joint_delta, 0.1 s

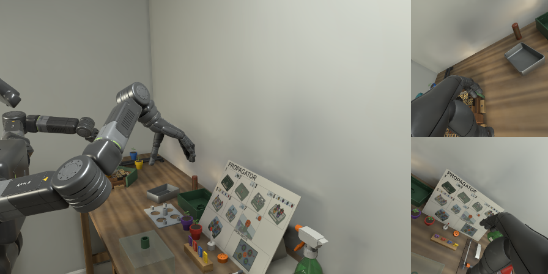R joints 108 34 -70 91 -105 96 -132, 524 -140 383, 0 0 -100, 100 9 0, 96, tips 15 -12 123, 21 106 124, 4 106 125, -13 107 122, -28 104 102. L joints 57 106 -57 121 67 -63 58, 352 519 175, 0 1 -100, -85 -53 0, 69, tips 15 -5 125, 24 -89 126, 6 -89 125, -10 -40 66, -21 -39 59. Torso joints 311. Base. Camera 343 -1151 713, 27 93 -25, 96 -28 -1

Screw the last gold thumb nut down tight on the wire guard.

Rt500500500 L511480546536544479434502t500501500i500499500m500499500r500500499l500500499 B500500500
